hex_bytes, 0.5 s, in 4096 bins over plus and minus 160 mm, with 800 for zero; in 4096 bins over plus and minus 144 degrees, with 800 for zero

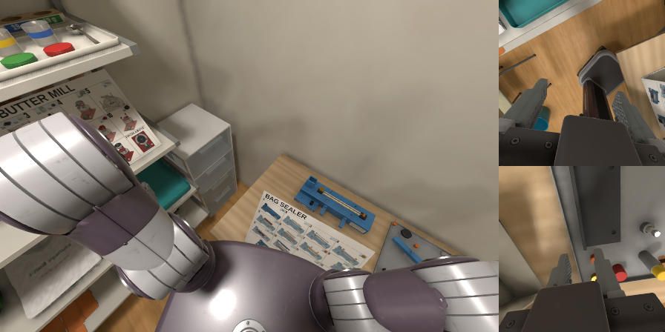R 494 822 24, 0 100 1, 76 0 -65, 34. L -350 515 242, -1 100 0, 96 0 27, 94. Base. Camera 906, 0 80 60, 100 0 0

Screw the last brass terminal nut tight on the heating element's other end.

3AE8C69137FF8017AEA257F37FA7FD800802800000800800800
